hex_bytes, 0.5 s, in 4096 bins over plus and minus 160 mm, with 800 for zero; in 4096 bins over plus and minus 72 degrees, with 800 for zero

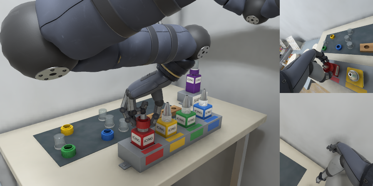R 35 60 957, 0 100 0, -70 0 72, 96, tips 15 -12 123, 21 106 124, 4 106 125, -13 107 122, -28 104 102. L 9 266 538, 0 100 0, 99 0 -14, 33, tips 15 -22 125, 23 -71 126, 6 -69 126, -10 -40 66, -22 -40 59. Camera 374, 0 34 94, 100 0 0

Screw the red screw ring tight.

8008008008008008000008008008008008008008008008008008008008008008007F880180A7F9801DE9D6F81372C7BF7FA87D7E87FF85F7D58018007C380E8017D9
